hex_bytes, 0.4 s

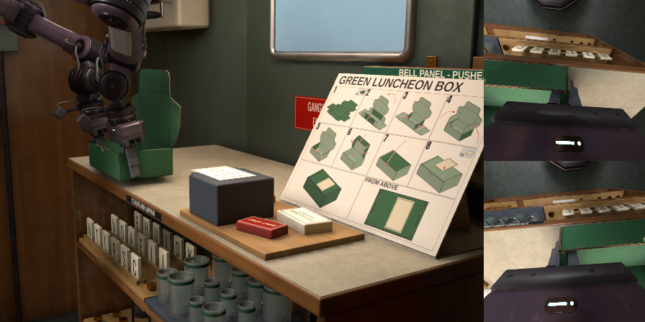R -255 276 1369, 15 98 9, -52 0 85, 9. L -367 277 1546, 15 98 9, -52 0 85, 11. Base. Camera 1161, 0 18 98, 100 0 0

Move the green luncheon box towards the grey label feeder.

7387937E27F97F183CEEF71979B7F0808800824FFF800800800
